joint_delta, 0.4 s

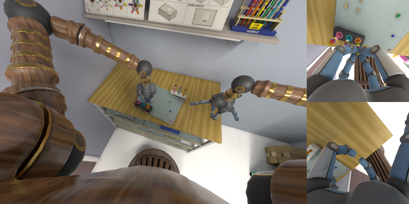R joints 71 95 -107 132 82 -73 -106, 494 -321 990, 0 0 -100, -98 22 0, 18, tips 0 -19 163, 146 0 157, 0 19 163, -146 0 158. L joints 41 107 -114 130 89 -61 -138, 505 138 997, 0 0 -100, 72 -69 0, 8, tips 0 13 178, 14 1 178, 0 -15 178, -14 0 178. Torso joints 390. Base. Camera 105 12 1621, 53 11 -84, 19 -98 0

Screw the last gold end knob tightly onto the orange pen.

Rt500500500i500500500m500500500r501500501 L500500500500500500500492t500496497i494501497m499508496r507499496 B500500500
